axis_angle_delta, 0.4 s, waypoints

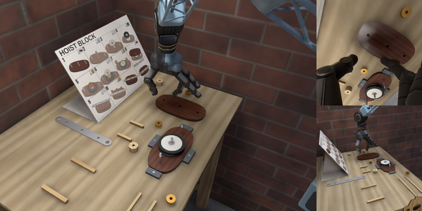R 742 54 95, 0 0 -100, -73 -68 0, 56, tips 0 -40 176, 30 125 157, 0 39 178, -30 125 157. Camera 160 645 688, 56 -54 -63, -68 -73 2

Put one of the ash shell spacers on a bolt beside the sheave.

position: 13.1 -9.9 -2.2; rotation: -0.01 -0.06 1.00 8.5; gripper: 5.7; thumb: 0.0 0.0 0.0; index: 0.0 0.1 0.0; middle: 0.0 0.1 0.0; ring: 0.0 0.0 0.0
